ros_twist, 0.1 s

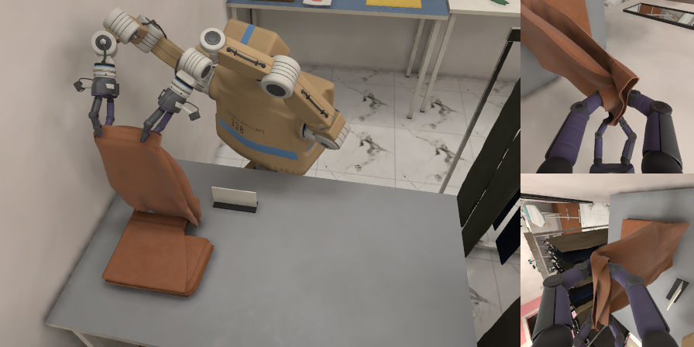R 534 -173 438, 59 35 -73, -67 -30 -68, 2, tips 0 -26 146, 0 -7 143. L 480 -54 435, 74 -20 -64, 67 30 68, 1, tips 0 26 146, 0 8 142. Base. Camera 941 693 1177, -52 -42 -74, -59 81 -4

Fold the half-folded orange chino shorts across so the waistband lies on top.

right_twist: {linear: {x: 0.000, y: 0.000, z: 0.000}, angular: {x: 0.00, y: 0.00, z: 0.00}}
right_gripper: {position: 0.000}
right_thumb: {thumb_x: 0.000, thumb_y: 0.000, thumb_z: 0.000}
right_index: {index_x: 0.000, index_y: 0.000, index_z: 0.000}
left_twist: {linear: {x: 0.000, y: 0.000, z: 0.000}, angular: {x: 0.00, y: 0.00, z: 0.00}}
left_gripper: {position: 0.000}
left_thumb: {thumb_x: 0.000, thumb_y: 0.000, thumb_z: 0.000}
left_index: {index_x: 0.000, index_y: 0.000, index_z: 0.000}
cmd_vel: {linear: {x: 0.000, y: 0.000}, angular: {z: 0.00}}
